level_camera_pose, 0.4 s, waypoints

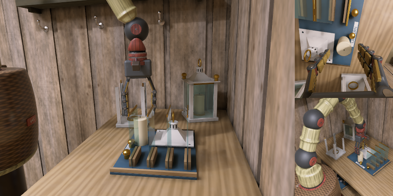R -35 225 800, 0 100 0, -100 0 -1, 80. Base. Camera 365, -1 22 97, 100 4 0
R491556450500600500400500499080 B500500500

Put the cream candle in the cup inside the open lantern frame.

R491566450499600500400499500080
